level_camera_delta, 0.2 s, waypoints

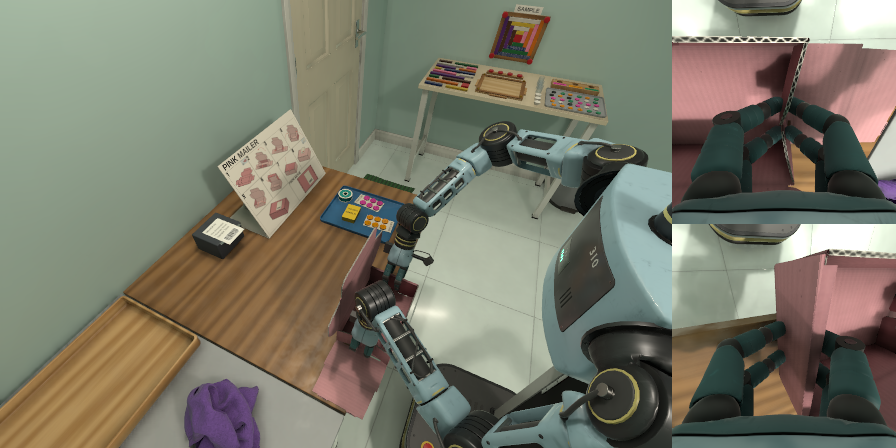R 178 844 559, -16 93 -33, -43 -37 -82, 4, tips 18 -5 127, 19 15 129, -19 16 129, -19 -5 128. L 80 833 362, -2 100 1, -46 0 -89, 0, tips 18 7 130, 19 -7 128, -19 -7 129, -19 7 129. Base. Camera 1636, 0 72 69, 100 0 0

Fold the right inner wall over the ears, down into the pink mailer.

R498502499528500486497t500517490i500470480m500474486r500530478 L500502501500500500500t500486493i500513494m500512495r500488494 B500500500
